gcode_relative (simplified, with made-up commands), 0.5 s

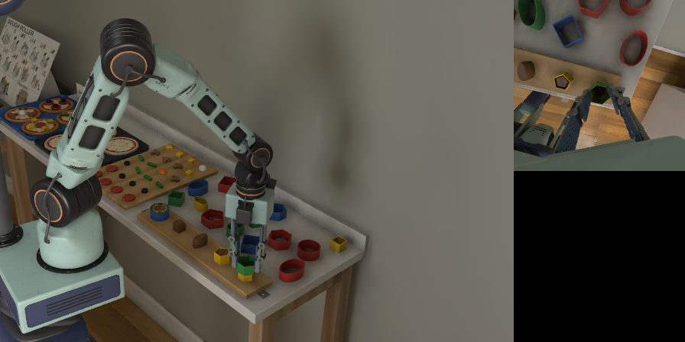R 376 -159 65, 0 1 -100, 63 -78 0, 40. Base. Camera -331 -1152 968, 52 71 -48, 82 -57 5

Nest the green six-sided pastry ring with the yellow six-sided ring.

G91 G1 X0.4 Y0.4 Z-19.8 A0.0 B0.0 C0.0 S34.4
